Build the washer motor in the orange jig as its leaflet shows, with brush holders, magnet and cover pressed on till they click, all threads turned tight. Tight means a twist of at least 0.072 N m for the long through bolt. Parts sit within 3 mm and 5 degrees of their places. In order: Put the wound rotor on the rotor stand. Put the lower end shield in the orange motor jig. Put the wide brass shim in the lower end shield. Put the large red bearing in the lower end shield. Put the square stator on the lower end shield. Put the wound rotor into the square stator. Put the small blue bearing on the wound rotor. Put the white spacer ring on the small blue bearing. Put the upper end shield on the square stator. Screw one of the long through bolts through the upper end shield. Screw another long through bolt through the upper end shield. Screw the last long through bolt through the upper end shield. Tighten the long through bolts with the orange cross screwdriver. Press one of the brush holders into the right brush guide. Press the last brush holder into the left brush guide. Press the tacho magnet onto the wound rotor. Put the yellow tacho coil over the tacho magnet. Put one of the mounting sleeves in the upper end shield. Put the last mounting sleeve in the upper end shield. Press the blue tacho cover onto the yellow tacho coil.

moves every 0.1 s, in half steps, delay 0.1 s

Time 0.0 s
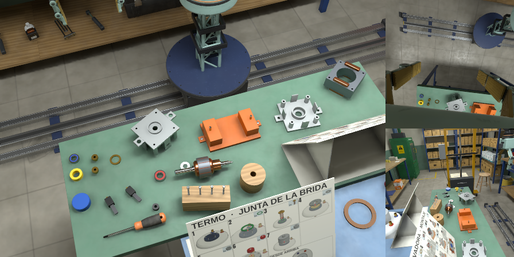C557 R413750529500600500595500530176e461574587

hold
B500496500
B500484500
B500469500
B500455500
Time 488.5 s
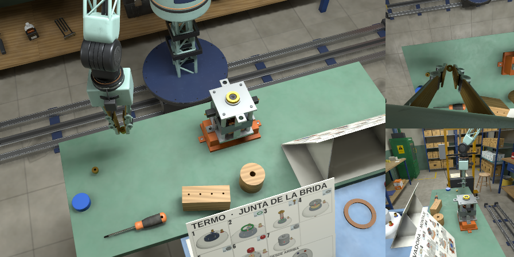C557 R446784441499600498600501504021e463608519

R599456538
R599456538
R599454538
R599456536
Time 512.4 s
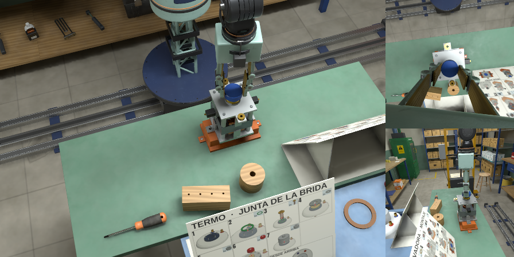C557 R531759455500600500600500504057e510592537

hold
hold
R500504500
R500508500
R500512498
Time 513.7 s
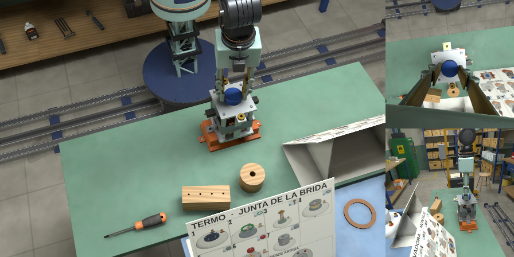C557 R531764455500600500600500505057e511594534

R500512500
R500514500
R500518500
R500522500
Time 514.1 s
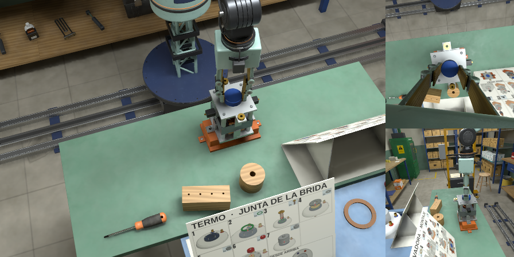C557 R531765455500600500600500505057e511595534

R500526500
R500520500
R500514500
R500508502
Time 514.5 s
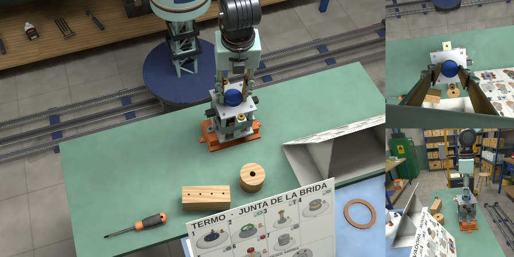C557 R531766455500600500600500505057e511595533

R500504502
R500500502
R500496500
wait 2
R500500500
R500500500500500500500
hold
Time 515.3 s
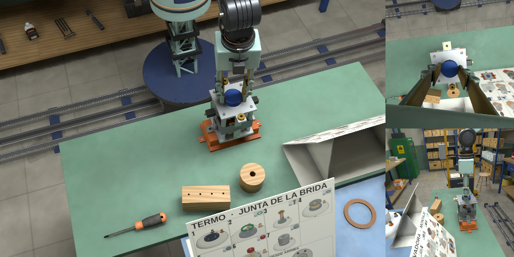C557 R531766455500600500600500505057e511595533

hold
R500500500500500500523
hold
hold
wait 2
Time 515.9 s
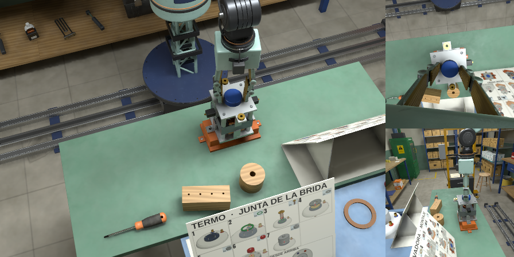C557 R531766455500600500600500505076e511595533

hold
R500492500
R500476500
R499454504
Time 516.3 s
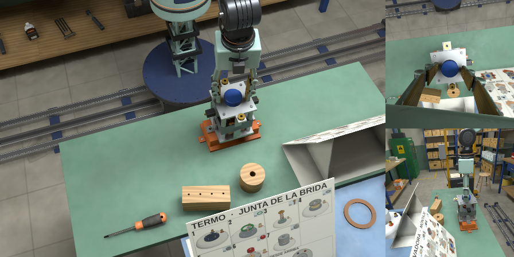C557 R531765455500600500600500505080e511595533

R497432510
R495420523
R490424546
R485438560
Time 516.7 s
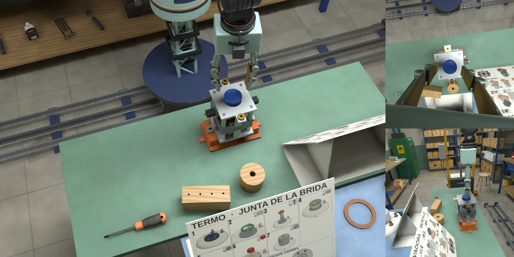C557 R530751458500600499600500505080e509587541

R484452564502500502500
R487464554
R491476539
R495486523
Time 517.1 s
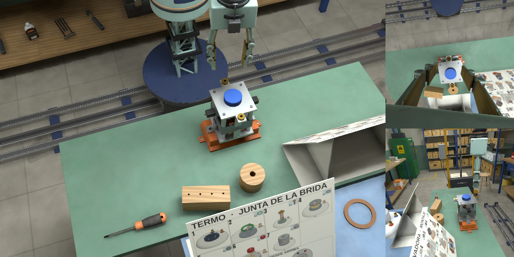C557 R527741470500600498600500505080e506577554

hold
hold
hold
hold
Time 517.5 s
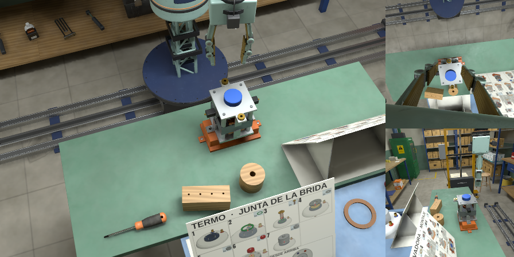C557 R526740472500600499600500505080e506576557

hold
hold
hold
hold
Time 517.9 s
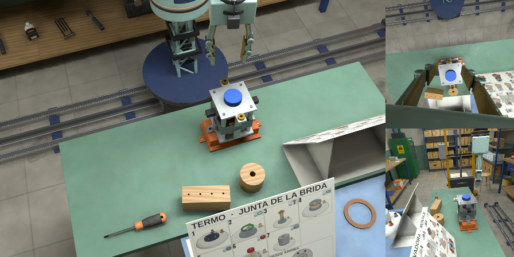C557 R526740472500600500600500505080e506576556

hold
hold
hold
hold
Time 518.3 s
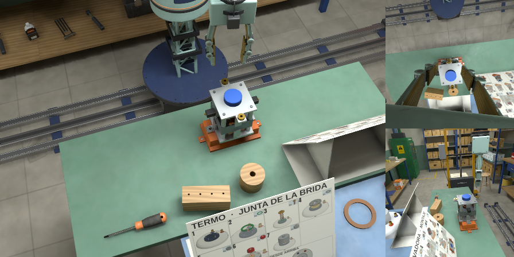C557 R526740472500600500600500505080e506576556

done
